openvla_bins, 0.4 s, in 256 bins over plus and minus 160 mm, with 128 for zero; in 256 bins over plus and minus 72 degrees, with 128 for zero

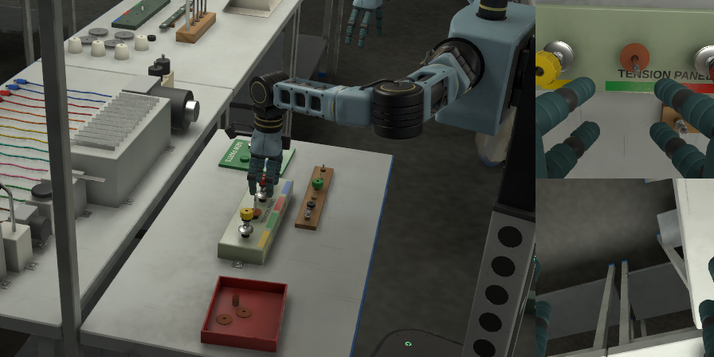R 263 -390 2230, -6 88 47, -48 39 -79, 112, tips 19 -66 131, 19 66 131, -19 66 131, -19 -66 131. L -7 11 1768, -6 88 47, 20 -45 87, 40, tips 18 28 131, 19 -28 131, -19 -27 131, -19 27 131. Base. Camera 981, 6 -88 -47

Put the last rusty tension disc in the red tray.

128 128 128 128 128 128 255 128 128 128 128 128 128 128 128 128 128 128 128 126 163 149 128 129 129 91 128 128 128 128 128 128 128 128 128 128 128 128 128 128 128
